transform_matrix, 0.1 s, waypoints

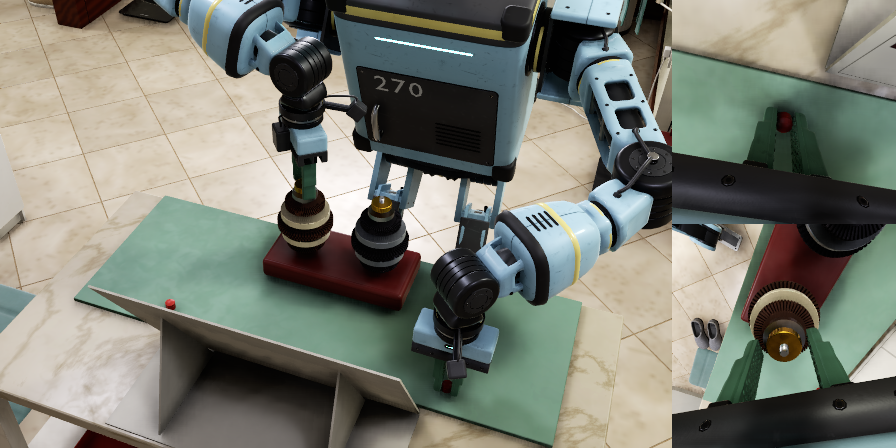R 406 -115 1047, 0 0 -100, 78 63 0, 44. L 587 187 884, 1 -1 -100, 0 -100 1, 15. Camera 1331 299 1819, -71 -28 -65, -36 93 0
right matrix: -0.626 0.780 0.002 0.406 0.780 0.626 -0.004 -0.115 -0.004 -0.001 -1.000 1.047; gripper: 0.044
left matrix: 1.000 -0.001 0.011 0.587 0.000 -1.000 -0.014 0.187 0.011 0.014 -1.000 0.884; gripper: 0.015

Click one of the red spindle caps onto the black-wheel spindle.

right matrix: -0.719 0.695 0.000 0.409 0.695 0.719 -0.004 -0.117 -0.003 -0.003 -1.000 1.075
left matrix: 1.000 -0.001 0.013 0.571 0.000 -1.000 -0.015 0.172 0.013 0.015 -1.000 0.928; gripper: 0.000
